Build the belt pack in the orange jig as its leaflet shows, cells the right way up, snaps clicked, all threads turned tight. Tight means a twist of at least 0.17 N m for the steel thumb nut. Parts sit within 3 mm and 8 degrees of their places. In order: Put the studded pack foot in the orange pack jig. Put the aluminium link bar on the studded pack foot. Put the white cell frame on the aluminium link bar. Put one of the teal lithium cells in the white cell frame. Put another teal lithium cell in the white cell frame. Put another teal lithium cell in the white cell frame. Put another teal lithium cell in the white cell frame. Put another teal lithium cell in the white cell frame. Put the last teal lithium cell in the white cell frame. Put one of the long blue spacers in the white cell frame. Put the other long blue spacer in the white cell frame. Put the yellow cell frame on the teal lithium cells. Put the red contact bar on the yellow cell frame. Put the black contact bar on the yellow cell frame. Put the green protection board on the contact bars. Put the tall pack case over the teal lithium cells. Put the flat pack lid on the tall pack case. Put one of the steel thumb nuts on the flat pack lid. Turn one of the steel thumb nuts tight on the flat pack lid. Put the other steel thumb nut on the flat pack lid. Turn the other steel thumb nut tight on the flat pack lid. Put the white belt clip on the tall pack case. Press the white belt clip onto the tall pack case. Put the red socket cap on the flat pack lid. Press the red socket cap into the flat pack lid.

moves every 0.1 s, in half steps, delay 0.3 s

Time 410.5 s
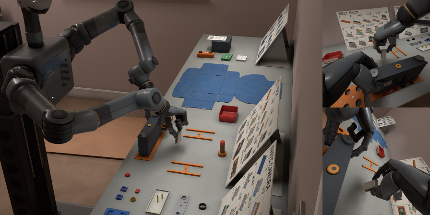C529 R510720601522597488568493573009t515527623i525561625m506544569r487541561e414671532 L488723627486586452404500527034t517481623i526430624m506431624r486457556e454634729

R483450504
R470470509500494500500m500500497r500501499
R451486512499492502500 Lt502468491i500515496
R431496518500488500500m500501499r500501499e471488476
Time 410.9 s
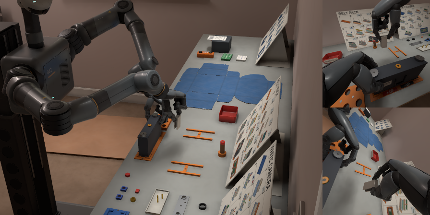C529 R509703601523597488567493574009t516527623i525561625m506544566r487541558e414663531 L488723627486586452404500527034t517481623i526430624m506431624r486457556e453635729

R413500524500484500500
R406500526500484500500
R406502526500484503500
R423506522500486503500
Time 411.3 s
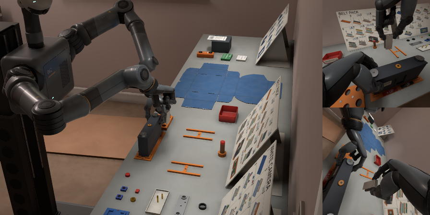C529 R497700605524597490561493579009t517527623i525561625m506545564r487542557e410660527 L488723627486586452404500527034t516481623i526430624m506431624r486457556e453634729

R442512517500490500500
R461524512500492500500
R476536507
R490542502500498503500
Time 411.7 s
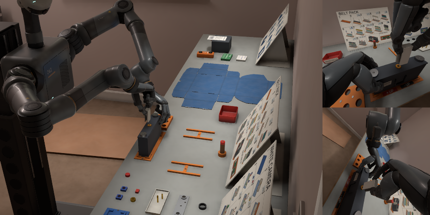C529 R479700610525597492553493585010t517527623i525561625m506545564r486542557e401659522 L488723627486586452404500527034t516481623i526430624m506431624r486457556e453635729

R497540500
R500524500
R500510500
hold
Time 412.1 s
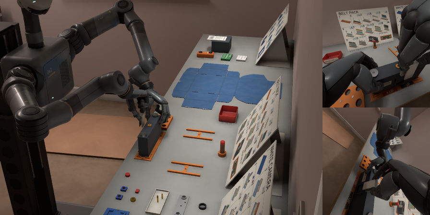C529 R474707611525597493550494586010t517527623i525561625m506545564r486542557e398662521 L488723627486586452404500527034t516481623i526431624m506431624r486457556e453635729

hold
hold
R504506501498500496500
R507512504496502492500
R506514502
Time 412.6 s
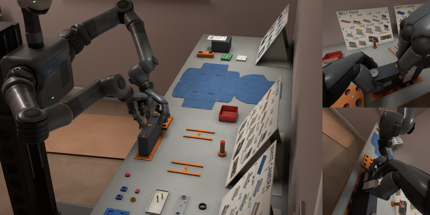C529 R474710611524597493550494586010t517527623i525561625m506545564r486542557e398664521 L488723627486586452404500527034t516481623i526431624m506431624r486457556e453635729

R502518501498500496500e500504500
R502528501
R500538500500500500500
R501540498
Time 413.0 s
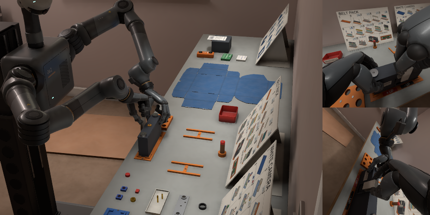C529 R475712612528596491551493586010t517527623i525561625m506545564r486542557e399666521 L488723627486586452404500527034t516481623i526431624m506431624r486457556e453634729

R501534498
R501522498
hold
hold
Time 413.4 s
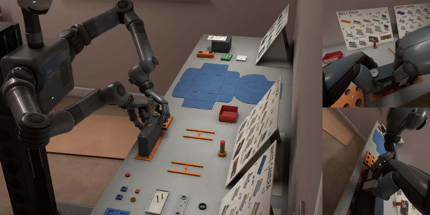C529 R475719612528596491551493586010t517527623i525561625m506545564r486542557e399669522 L488723627486586452404500527034t516481623i526430624m506431624r486457556e453635729

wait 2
R502500501t501506499i499494498
R502498501t500501500i500499500
Rt500499500i500501500
Rt500499500i500502500
Rt500498500i500502500
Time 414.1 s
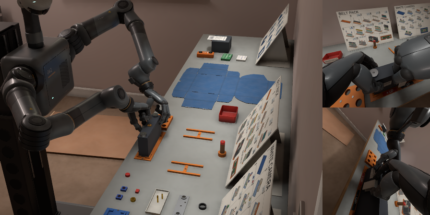C529 R475721612528595491551493586010t516527623i525561625m506545564r486542557e399671522 L488723627486586452404500527034t516481623i526430624m506431624r486457556e453635729

R501498498t500498500i500503500
R500490500t500497500i500503500
R497480500502502501500t500499500i500503500 Lt504468491i500515496
R498480499503506503500t500501500i500504500m500499503r500499502
R500486497505508504500m500499506r500499505
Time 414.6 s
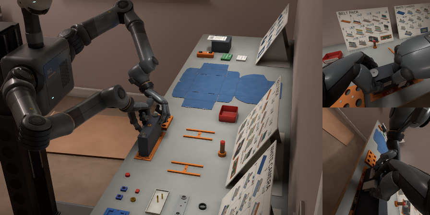C529 R475721612528596491551493586015t516524623i525565625m506545564r486542557e399671522 L488723627486586452404500527034t516481623i526431624m506431624r486457556e453635729

R501490496505510504500t501501500m500498507r500499505
R503492497505508504500m500500507r500499506
R501496498m500500505r500499505
R501498498500502500500r500499504
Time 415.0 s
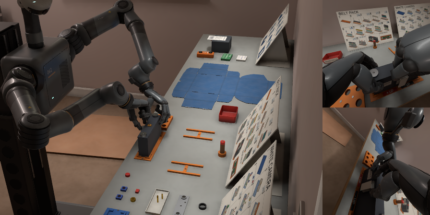C529 R475717611526596492554492584016t516524623i525569625m506544568r487541560e398669521 L488723627486586452404500527034t517481624i526431624m506431624r486457556e453635729

R500500500500502500500
Rt500502500i500498500m500500501r500500501
Rt500504500i500496500
hold
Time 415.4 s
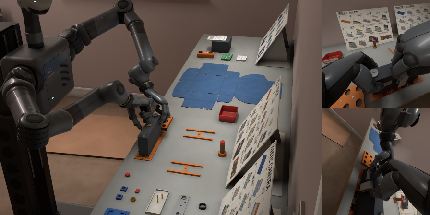C529 R475716611525597493557492582016t517524623i526569625m506544574r487540566e398669521 L488723627486586452404500527034t517481624i526430624m506431624r486457556e453635729

Rt500503500i500496500
Rt500503500i500496500
Ri500496500
Rt500503500i500495500
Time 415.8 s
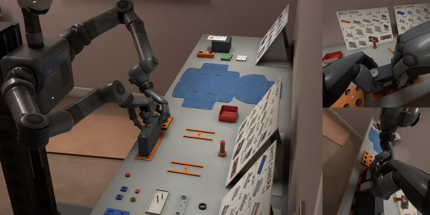C529 R475716611525597493557491581011t517527623i525565625m506543575r487540566e398669521 L488723627486586452404500527034t517481624i526431624m506431624r486457556e453635729

Rt500503500i500495500
Rt500503500i500495500
Rt500503500i500495500
Rt500503500i500495500
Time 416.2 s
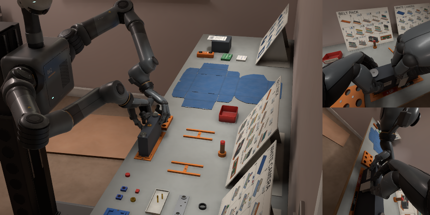C529 R475716611525597493557492581006t517530623i525561625m506544575r487540566e398669521 L488723627486586452404500527034t517481624i526431624m506431624r486457556e453635729

Rt500503500i500495500
Rt500504500i500495500
hold
R501502498t500504500
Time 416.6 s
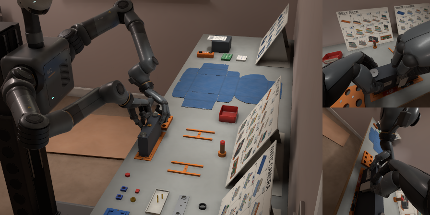C529 R475716611525597493557492581000t517534623i524554625m506544575r487540566e398669521 L488723627486586452404500527034t517481624i526431624m506431624r486457556e453635729

R501510498t500504500
R503516500
R504518498t500503500
R505524497t501505498i500493497m500500499r500500499
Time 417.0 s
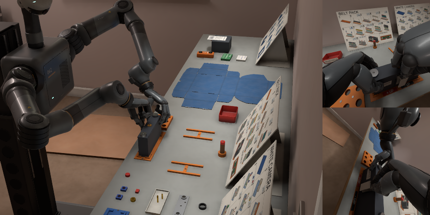C529 R475717611525597493557491581000t517538623i524551625m506544575r487540566e398669521 L488723627486586452404500527034t517481624i526431624m506431624r486457556e453635729

R507530498t501511496i499487495m500500497r500500497
R508536496t502516494i499483492
Ri499485493m500500497r500500497
Rm500500497r500500497
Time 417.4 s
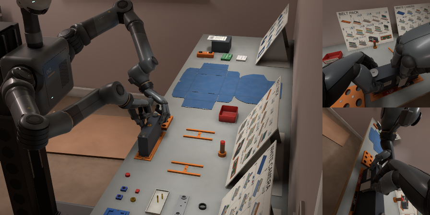C529 R475717611526596493557491582000t516539623i524550625m506544574r487540566e398670521 L487723627487587452404500527034t517480624i526430624m506430624r486457556e454635729

Rm500500497r500500497
hold
Rm500500497r500500497
hold
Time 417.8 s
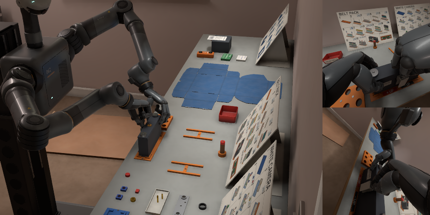C529 R475718612526596493557491581000t516539623i524548624m506544570r487540562e398670522 L487723627487587452404500527034t517480624i526430625m506430624r486457556e454635729

hold
R504520495m500500497r500501498
R501508496
R500492497
R497474497m500501499r500501499
R497460500t503514495m500501499r500502499
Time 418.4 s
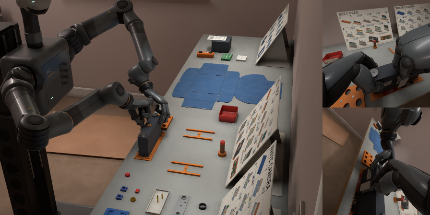C529 R475718612525596493557491581000t516540623i524548624m506544566r487541558e398670522 L487723627487587452404500527034t517480624i526430625m506430624r486457556e454635729

R497462500m500501499
R497476500
hold
hold
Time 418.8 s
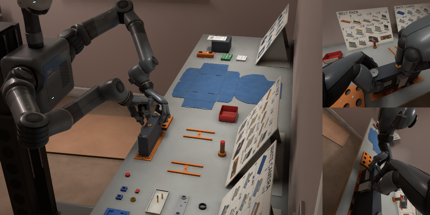C529 R475713611525597493558492581000t515541623i524548624m506544564r486542556e398667521 L488723627486586452404500527034t517480624i526430624m506430624r486457556e453635729

R502502501
Rt503510496i499489495m500501499r500500499
Rt502502499i500498499m500501498r500501498
Rt502501500i500499500m500500501r500499501
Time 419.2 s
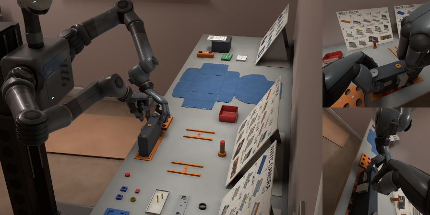C529 R474710611525597493557492581000t515541623i524548624m506545563r486543556e398665521 L488723627486586452404500527034t517481624i526430624m506430624r486457556e453635729

Rt502501499m500499504r500499503 Lt502468491i500515496
R501498498i500498499m500498505r500498505
R501486498t501502499m500499504
R501474498
R500470500r500500501
